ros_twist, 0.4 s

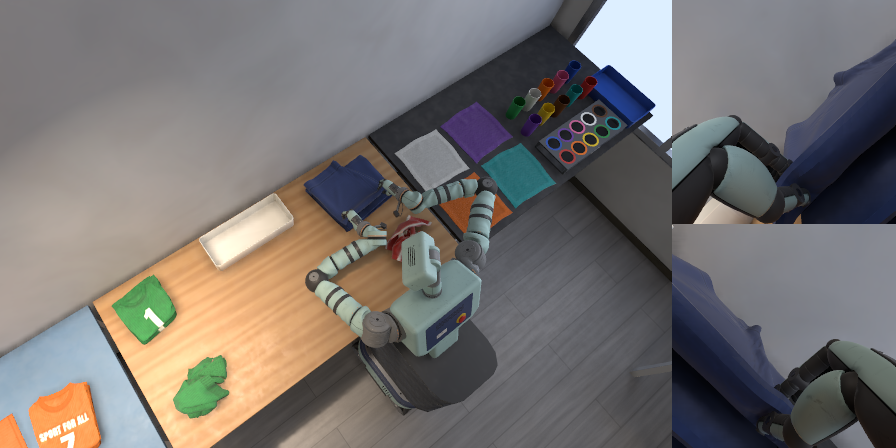R 623 -196 841, 52 6 -85, 85 10 52, 3, tips 13 22 104, 18 37 104, 4 38 105. L 599 7 841, 52 6 -85, -85 -10 -52, 2, tips 13 -25 104, 18 -39 104, 4 -39 106. Base. Camera 34 613 2662, 28 -28 -92, -60 -80 5

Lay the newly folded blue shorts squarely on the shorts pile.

right_twist: {linear: {x: -0.013, y: -0.002, z: 0.002}, angular: {x: 0.00, y: 0.00, z: 0.00}}
right_gripper: {position: 0.000}
right_thumb: {thumb_x: 0.000, thumb_y: 0.000, thumb_z: 0.000}
right_index: {index_x: 0.000, index_y: 0.000, index_z: 0.000}
right_middle: {middle_x: 0.000, middle_y: 0.000, middle_z: 0.000}
left_twist: {linear: {x: -0.016, y: -0.002, z: 0.003}, angular: {x: 0.00, y: 0.00, z: 0.00}}
left_gripper: {position: 0.000}
left_thumb: {thumb_x: 0.000, thumb_y: 0.000, thumb_z: 0.000}
left_index: {index_x: 0.000, index_y: 0.000, index_z: 0.000}
left_middle: {middle_x: 0.000, middle_y: 0.000, middle_z: 0.000}
cmd_vel: {linear: {x: 0.000, y: 0.000}, angular: {z: 0.000}}
